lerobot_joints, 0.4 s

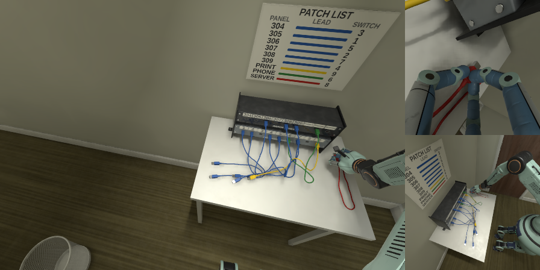R joints 32 52 93 -60 -28 98, 597 -300 52, 71 -3 -70, 32 -88 36, 4, tips 0 -13 145, 3 2 140, -11 9 146. Torso joints 266. Base. Camera 47 226 758, 61 13 -79, 21 -98 0
{"j1.pos": 32.5, "j2.pos": 52.3, "j3.pos": 93.2, "j4.pos": -60.0, "j5.pos": -28.3, "j6.pos": 97.7, "grip.pos": 3, "thumb_x.pos": 0.0, "thumb_y.pos": -13.2, "thumb_z.pos": 145.3, "index_x.pos": 2.6, "index_y.pos": 1.5, "index_z.pos": 140.2, "middle_x.pos": -11.3, "middle_y.pos": 8.8, "middle_z.pos": 145.6, "t1.pos": 265.6, "forward.pos": 0.0, "left.pos": 0.0, "turn_left.pos": 0.0}

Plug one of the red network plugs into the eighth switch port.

{"j1.pos": 30.9, "j2.pos": 42.4, "j3.pos": 104.4, "j4.pos": -57.2, "j5.pos": -28.8, "j6.pos": 94.6, "grip.pos": 0, "thumb_x.pos": 0.0, "thumb_y.pos": -0.2, "thumb_z.pos": 138.3, "index_x.pos": -3.3, "index_y.pos": -1.2, "index_z.pos": 136.8, "middle_x.pos": 3.7, "middle_y.pos": -6.3, "middle_z.pos": 133.6, "t1.pos": 265.7, "forward.pos": 0.2, "left.pos": 0.0, "turn_left.pos": 0.0}
